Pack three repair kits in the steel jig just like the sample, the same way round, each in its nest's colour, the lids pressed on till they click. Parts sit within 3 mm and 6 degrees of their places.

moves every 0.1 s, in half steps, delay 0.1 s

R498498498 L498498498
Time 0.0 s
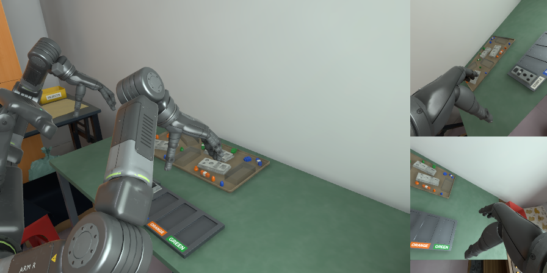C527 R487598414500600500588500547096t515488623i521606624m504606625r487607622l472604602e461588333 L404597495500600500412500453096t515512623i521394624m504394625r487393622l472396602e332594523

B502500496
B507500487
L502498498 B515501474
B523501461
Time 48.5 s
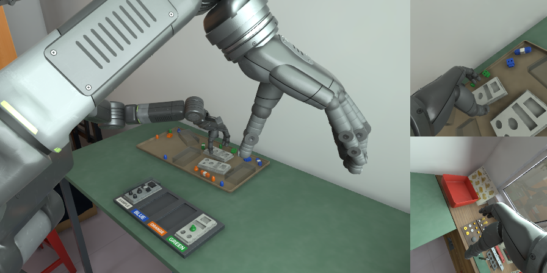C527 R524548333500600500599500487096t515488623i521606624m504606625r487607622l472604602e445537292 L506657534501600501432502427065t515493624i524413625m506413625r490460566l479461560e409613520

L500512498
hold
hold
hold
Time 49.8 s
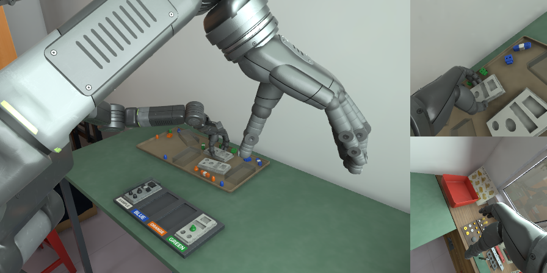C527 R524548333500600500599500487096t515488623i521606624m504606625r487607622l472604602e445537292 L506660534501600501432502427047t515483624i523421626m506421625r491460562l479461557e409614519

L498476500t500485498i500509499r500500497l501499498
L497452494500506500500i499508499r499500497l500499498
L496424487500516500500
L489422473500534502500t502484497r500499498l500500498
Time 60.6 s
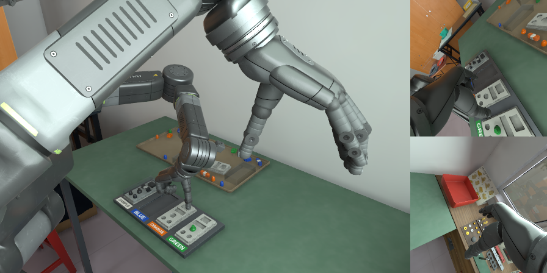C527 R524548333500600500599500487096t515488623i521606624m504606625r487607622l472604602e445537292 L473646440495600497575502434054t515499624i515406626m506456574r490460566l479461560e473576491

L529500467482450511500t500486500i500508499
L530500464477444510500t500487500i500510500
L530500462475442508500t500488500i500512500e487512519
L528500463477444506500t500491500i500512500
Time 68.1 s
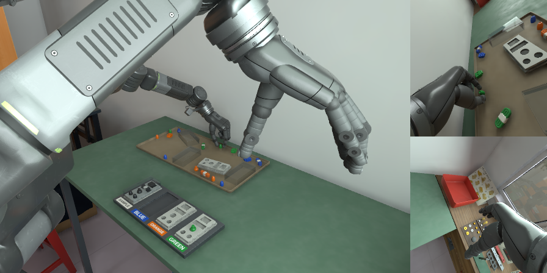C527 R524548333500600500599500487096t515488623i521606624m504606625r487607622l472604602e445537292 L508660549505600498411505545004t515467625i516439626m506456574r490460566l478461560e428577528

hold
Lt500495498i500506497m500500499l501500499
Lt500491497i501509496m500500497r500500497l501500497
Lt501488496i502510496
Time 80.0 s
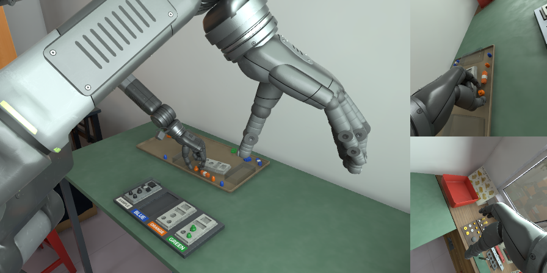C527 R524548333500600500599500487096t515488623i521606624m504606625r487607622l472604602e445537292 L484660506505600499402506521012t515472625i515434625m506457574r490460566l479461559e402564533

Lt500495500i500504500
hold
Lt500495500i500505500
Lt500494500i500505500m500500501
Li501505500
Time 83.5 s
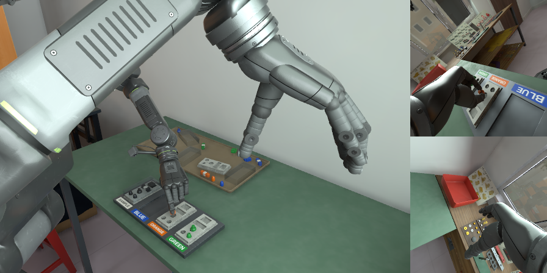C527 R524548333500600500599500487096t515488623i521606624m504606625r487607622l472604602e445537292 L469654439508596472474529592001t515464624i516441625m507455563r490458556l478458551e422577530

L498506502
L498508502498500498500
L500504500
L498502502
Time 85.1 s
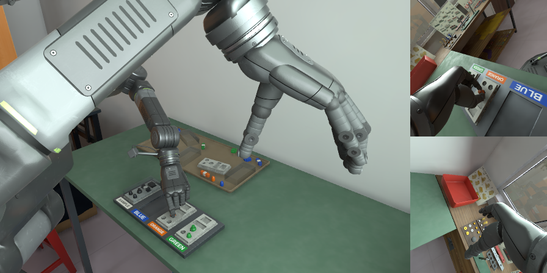C527 R524548333500600500599500487096t515488623i521606624m504606625r487607622l472604602e445537292 L469657438502600494472507596000t516464624i516441625m507455563r490458556l478458551e429580528

Lt501491497r500499499
Lt500496499i501505499
Lt500500499i500499500r500501500
Lt500501500r500501501
Lt500502500i500499500
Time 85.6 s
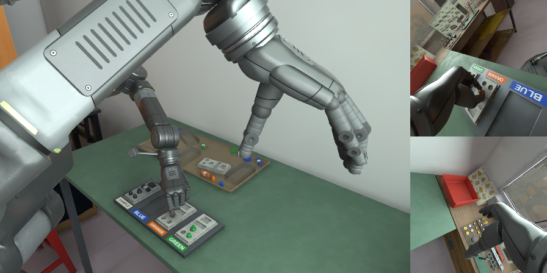C527 R524548333500600500599500487096t515488623i521606624m504606625r487607622l472604602e445537292 L469657438502600494472507596002t515464624i516440626m507455563r490457556l478458551e429580528

Lt500503500i500499499
Lt500504500i499497499
Lt500505501i499497500
Lt500505501
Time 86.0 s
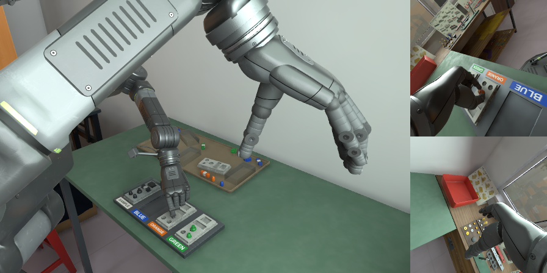C527 R524548333500600500599500487096t515488623i521606624m504606625r487607622l472604602e445537292 L469657438502600494472507596004t515466623i515438625m507455563r490458556l478458551e429580527

Lt500506501i500500501
L500498500i500501500
L500490500t500505501
L500478500
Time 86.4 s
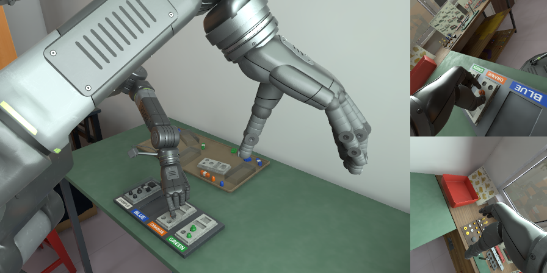C527 R524548333500600500599500487096t515488623i521606624m504606625r487607622l472604602e445537292 L469657438502600494472507596009t515470624i515436626m507455563r490458557l478458551e429580527

L496460515500494500500m500500502r500501502l500501501
L493446542500484500500t500499500m500500504r500501504l500500503
L489450577500468500500m500503506l500501504
L484470608500456500500i500499500m500501507r500501506
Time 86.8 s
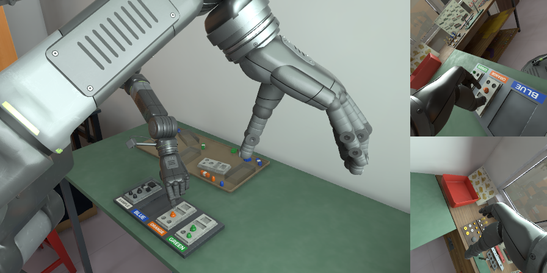C527 R524548333500600500599500487096t515488623i521606624m504606625r487607622l472604602e445537293 L469649444503600494465507594011t515472625i515436625m507456565r490459559l478459553e423576530

L481490625500448500500l501503504e378424513
L482496631500446500500m499500503r500500504l501502503e384432500
L484498633502446500500m499500502r500500502l501501503e393438492
L484498633502446500500m500500502e410446483
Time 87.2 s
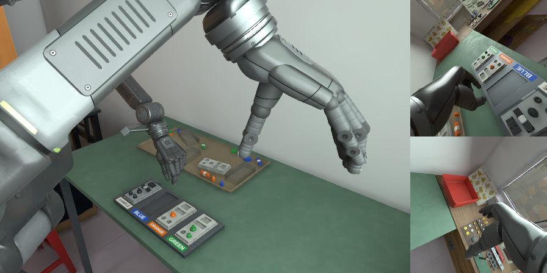C527 R524548333500600500599500487096t515488623i521606624m504606625r487607622l472604602e445537293 L465646469505600495435507575010t515471624i515435625m506457571r490460565l479461558e400561533

L484498633502446502500r500500501e422454481
L484498633500446502500m500499502l500500501e429466480
L485498635500446500500e438478480
L484498633502446500500e446486481
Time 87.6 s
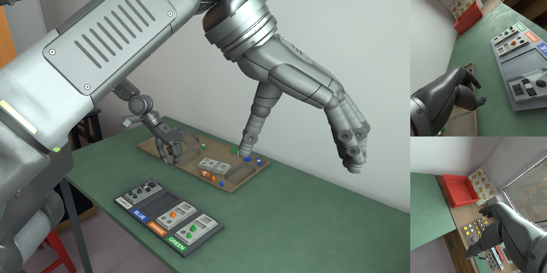C527 R524548333500600500599500487096t515488623i521606624m504606625r487607622l472604602e445537293 L462646496505600497411506546010t515471624i515435625m506457573r490460566l479461559e384551529

L484498633502446500500e461486484
L484498631500446502500e478484488
L484498633500446502500e495478493
L484496633502446500500e510474496
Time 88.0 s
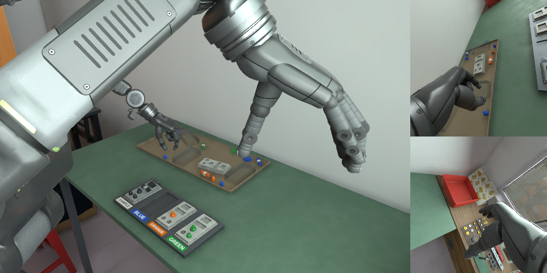C527 R524548333500600500599500487096t515488623i521606624m504606625r487607622l472604602e445537293 L459647523506600499401506510010t515471624i515435625m506457574r490460566l479461560e375549526

L485496635502446500500e526470499
L484498633502446500500e541468503
L486498632502444502500
L486498632502446502500
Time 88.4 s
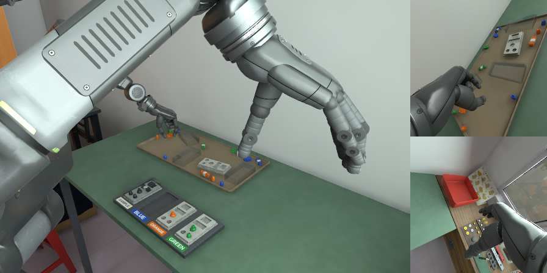C527 R524548333500600499599500487096t515488623i521606624m504606625r487607622l472604602e445537292 L456646550506600501404506472010t515471624i515435625m506457574r490460566l479461560e378544526

L486498632502446502500
L486498630502446500500
L486504618500450500500
L489514599500458500500
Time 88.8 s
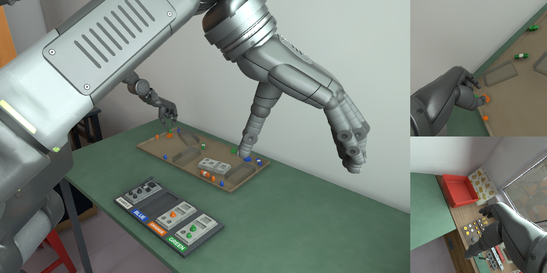C527 R524548333500600499599500487096t515488623i521606624m504606625r487607622l472604602e445537292 L453646577504600503421505439010t515471624i515435625m506457574r490460566l479461560e389542528

L494526568502472502500
L496534535502484502500
L498532511
L498522500
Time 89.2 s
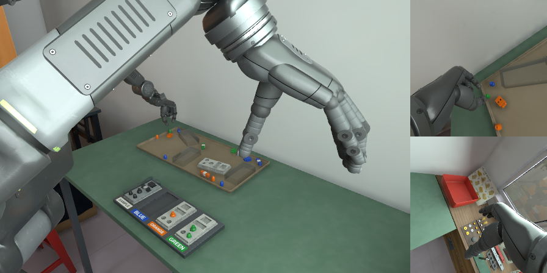C527 R524548333500600499599500487096t515488623i521606624m504606625r487607622l472604602e445537292 L452652589503600504433505426010t515471624i515435625m506457574r490460566l479461560e398547530

L500512498
hold
hold
hold
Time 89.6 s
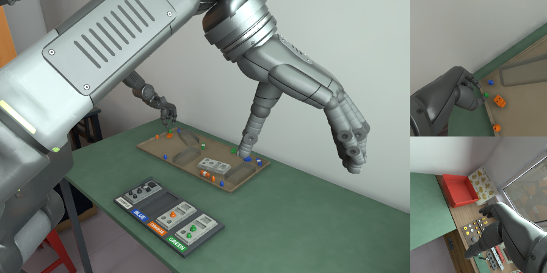C527 R524548333500600500599500487096t515488623i521606624m504606625r487607622l472604602e445537292 L451654590503600504433505426010t515471624i515435625m506457574r490460566l479461560e399550531

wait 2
L500500498
L500510498
L498522498
L498528498
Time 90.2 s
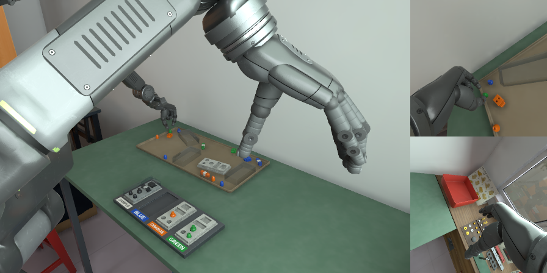C527 R524548333500600500599500487096t515488623i521606624m504606625r487607622l472604602e445537292 L451656590503600504433505426010t515471624i515435625m506457574r490460566l479461560e399550531

L500524500
hold
L500502498
hold
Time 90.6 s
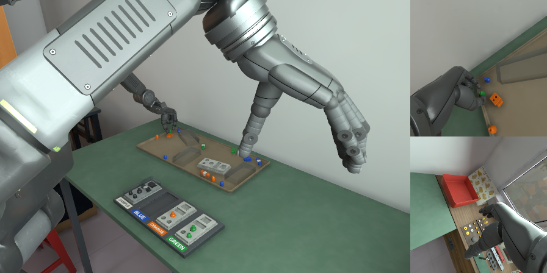C527 R524548333500600499599500487096t515488623i521606624m504606625r487607622l472604602e445537292 L451660590503600504433505426010t515471624i515435625m506457574r490460566l479461560e400555532

hold
hold
Lt500497500i500503500
Lt499495500i500505500
Li500505500
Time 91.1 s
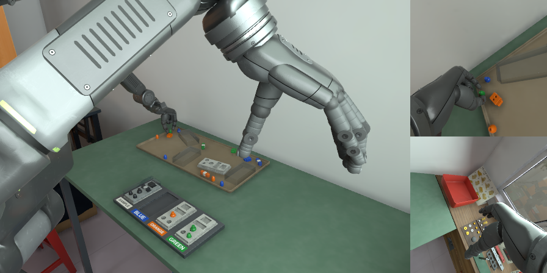C527 R524548333500600500599500487096t515488623i521606624m504606625r487607622l472604602e445537292 L451660590503600504433505426008t515469624i515436626m506457574r490460566l479461560e400555532

Lt500495500i501506500
Lt500495500i501506500
Lt500495500i501506500
Lt500497499i500504499
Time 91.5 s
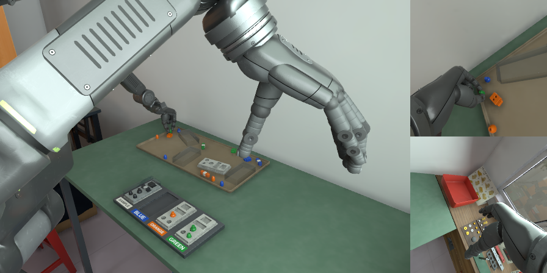C527 R524548333500600500599500487096t515488623i521606624m504606625r487607622l472604602e445537292 L451660590503600504433505426001t515465625i516441626m506456574r490460566l479461560e400555532

Lt501493497i501508497m500500498r500500498l500500499
Lt501489495i502511495m500500497r500500497l501500497
Lt502488496m500500497
L500494498t502487496i502511496m500500497r500500497l501499497
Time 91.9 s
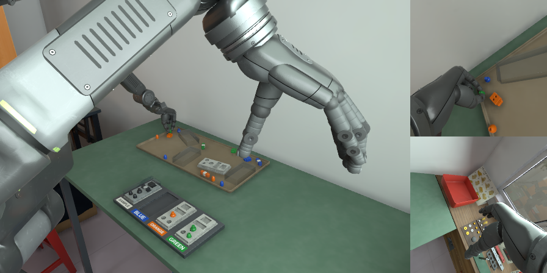C527 R524548333500600499599500487096t515488623i521606624m504606625r487607622l472604602e445537292 L451660590503600504433505426000t515464624i516443625m506456572r490460564l479461558e400555532

L500484498m500500497r500500497
L499468496m500500497r500500497l500500498
L502442486500506500500t501489497m500500497r500500497l500500498
L505424469498514500500
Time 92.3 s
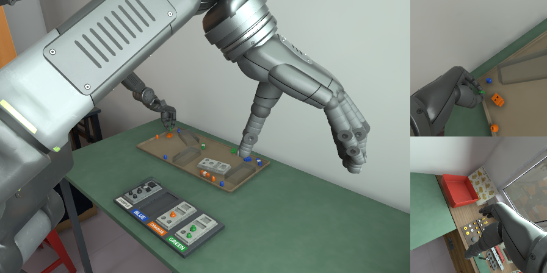C527 R524548333500600499599500487096t515488623i521606624m504606625r487607622l472604602e445537292 L451657589503600504433505426000t515464624i516443625m506456568r490460560l479460555e399552531

L512432431498534502500m500500497r500499497l500499498
L518458393496552503500
L520482371495562505500t502488496m500500497l500499498
L519494367495564505500r499499499e432522492
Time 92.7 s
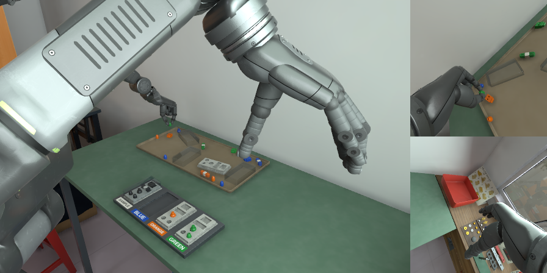C527 R524548333500600500599500487096t515488623i521606624m504606625r487607622l472604602e445537292 L454646574502600502416503446000t515464624i516443625m506456565r491459557l479460552e389544528

L521500366497566507500e450524494
L523500364497568507500m500499499r499499499l500499499e463524496
L523498366497566507500e480524499
L523498364497566507500e494520503
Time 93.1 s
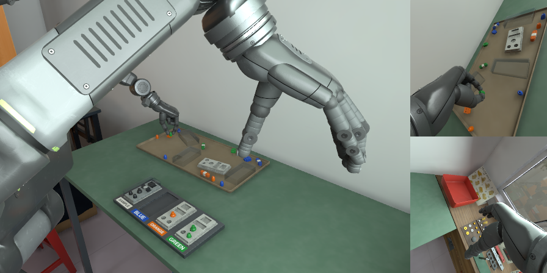C527 R524548333500600500599500487096t515488623i521606624m504606625r487607622l472604602e445537292 L457646548498600501401498488000t515464624i516443625m506455563r490458556l478458551e378547527

L523498364499566506500r500498499e507516507
L523500364501566506500e522516510
L523500366501564506500
L521500364501566508500
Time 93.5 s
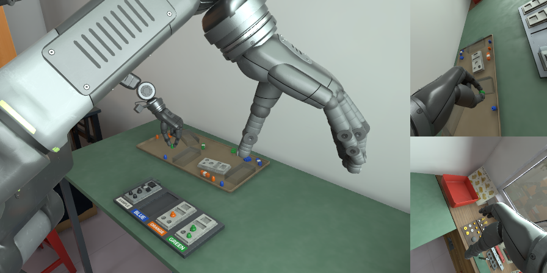C527 R524548333500600500599500487096t515488623i521606624m504606625r487607622l472604602e445537292 L462646521494600503406493533000t515464624i516443625m506455563r490457556l478458551e379550528

L521498364501566508500
L519498363503566506500
L519498365503564504500
L519498367505564503500
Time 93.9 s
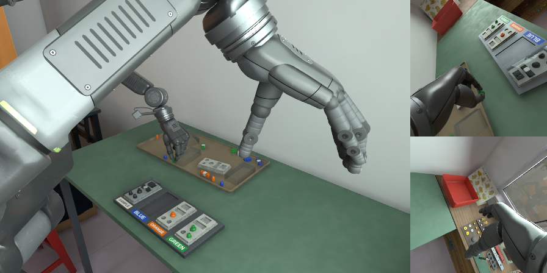C527 R524548333500600499599500487096t515488623i521606624m504606625r487607622l472604602e445537292 L466646495492599509431488571000t515464624i516443625m506455563r490457555l478458551e391554531

L519498365505564503500
L519498365505564503500
L518498367507564503500
L518498367506564501500
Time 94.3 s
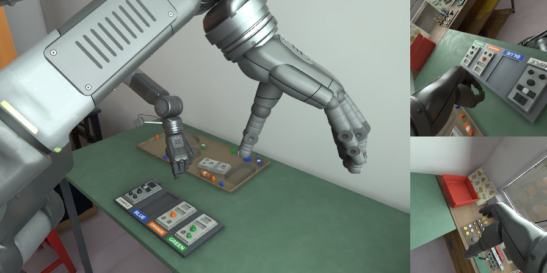C527 R524548333500600499599500487096t515488623i521606624m504606625r487607622l472604602e445537293 L470646468495599515469484594000t515464624i516443625m506455563r490457555l478458551e410565533

L518498367506564501500e640578451
L518498367506564501500e644572430
L518498367506564499500e641564413
L514502370506562499500e631558398
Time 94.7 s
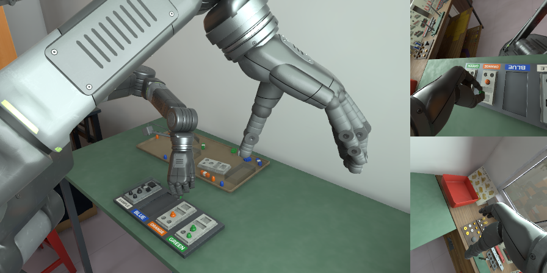C527 R524548333500600499599500487096t515488623i521606624m504606625r487607622l472604602e445537293 L474646442502598521513479597000t515464624i516443625m506455563r490457555l478458551e438582523

L513510386506554497500e608544398
L509520409504544497500
L503530447502526498500
L498534478500512500500
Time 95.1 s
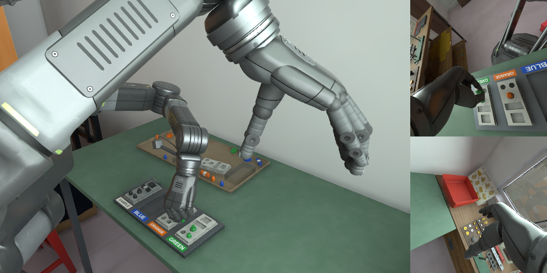C527 R524548332500600500599500487096t515488623i521606624m504606625r487607622l472604602e445537292 L477649421511597522545476586000t515464624i516443625m506455563r490457555l478458551e460591504

L497528496
L498516500
L500506500
hold
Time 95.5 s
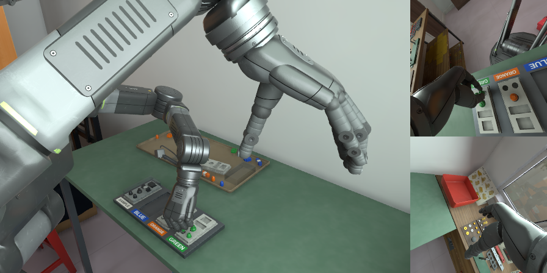C527 R524548333500600500599500487096t515488623i521606624m504606625r487607622l472604602e445537292 L477654419512597521548476584000t515464624i516443625m506455563r490457556l478458551e462595500

hold
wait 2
Lt503488496
hold
L498498502
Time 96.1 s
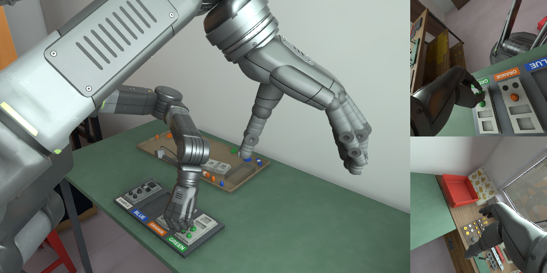C527 R524548333500600500599500487096t515488623i521606624m504606625r487607622l472604602e445537292 L477654419512597521548476584000t515464624i516443625m506455563r490457556l478458551e462595500

hold
hold
hold
L496502501500500498500
L496506503
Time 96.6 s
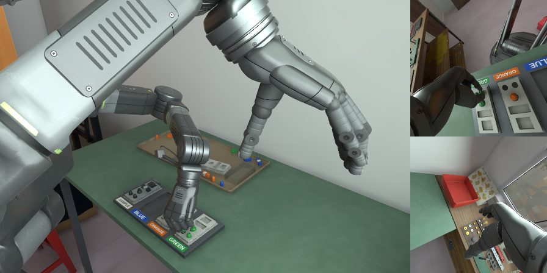C527 R524548333500600500599500487096t515488623i521606624m504606625r487607622l472604602e445537292 L477654420512597521548476584000t516464624i516443625m506455563r490457556l478458551e461595501

L496508503
L498504500
L497502496
L497500494498500500500
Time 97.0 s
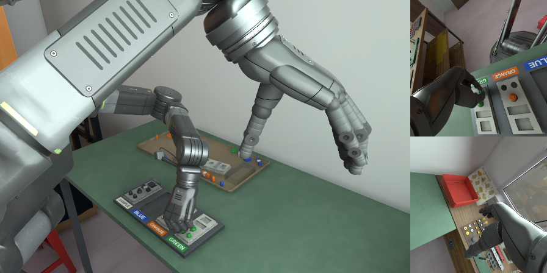C527 R524548333500600500599500487096t515488623i521606624m504606625r487607622l472604602e445537292 L477656420512597521548476585000t516464624i516443625m506455563r490457556l478458551e461595501

L498500498485500507500
L503498506472500515500
L504500511465500520500
L506502513465500518500
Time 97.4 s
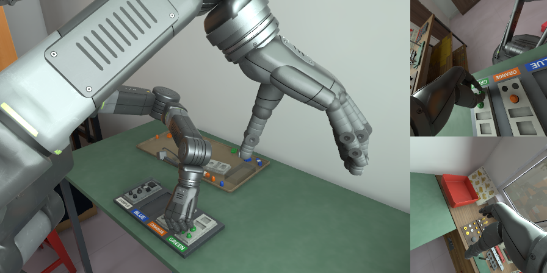C527 R524548332500600500599500487096t515488623i521606624m504606625r487607622l472604602e445537292 L477656420508599512548486586000t516464624i516443625m506455563r490457555l478458551e458596503

L504502510476500512500
L501502504
hold
hold
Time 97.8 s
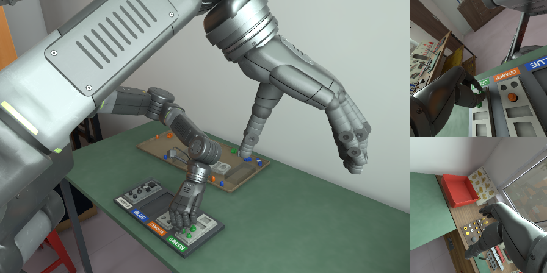C527 R524548333500600500599500487096t515488623i521606624m504606625r487607622l472604602e445537292 L478657421498600495549505587000t516464624i516443625m506455563r490457556l478458551e454598507

hold
Lt501491497i501508497
Lt500497499i500503499
Lt500501500i500499500
Lt500502500i500499500
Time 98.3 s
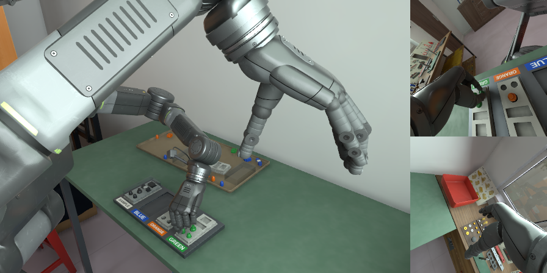C527 R524548333500600500599500487096t515488623i521606624m504606625r487607622l472604602e445537292 L478657421498600495549505587000t516464624i516442626m506455563r490457555l478458551e454598507

Lt500502500i500499500
Lt500503500i500498499
Lt500507500i499495499m500500502r500501501l500501501
Lt500508501i499494500m500499504r500501502
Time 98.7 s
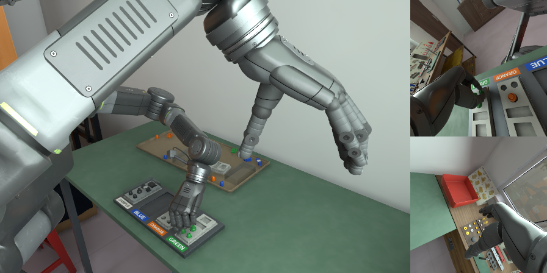C527 R524548333500600500599500487096t515488623i521606624m504606625r487607622l472604602e445537292 L478657421498600495549505587002t516465624i516440626m507455563r490457555l478458551e454598507

Lt499508501i499496501m500501506r500502506l501502505
Lt500507501i500499500m500501503r500501504l501501504
Lt499506501i500501500m500502505r500501506l501501506
Lt499506501m500501505r500501505
